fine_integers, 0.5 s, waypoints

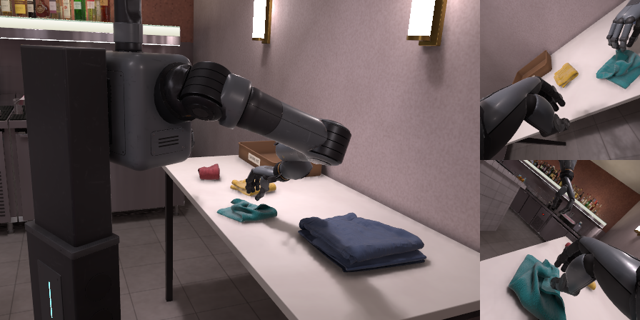R 548 3 892, 7 39 -92, 16 90 40, 22, tips 17 28 124, 25 66 125, 6 66 125, -14 67 121. L 492 309 992, 0 0 -100, -97 25 0, 26, tips 17 -26 124, 25 -68 125, 6 -68 125, -14 -68 121. Base. Camera -556 -853 1367, 74 62 -25, 65 -76 4
54844,303,89246,2717,30264,6330,2197,1694,2766,12383,2522,6590,12506,560,6637,12457,-1433,6654,12096,49217,30877,99151,-19242,24832,59,2557,1686,-2584,12370,2543,-6798,12473,560,-6784,12469,-1443,-6771,12131,0,0,0

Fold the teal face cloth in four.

55384,-1085,84805,3094,29234,9164,2225,1683,2776,12385,2540,6579,12508,560,6685,12461,-1446,6702,12102,49229,30846,99155,-19240,24826,75,2539,1697,-2605,12378,2496,-6808,12470,560,-6791,12466,-1398,-6781,12128,-4,0,5
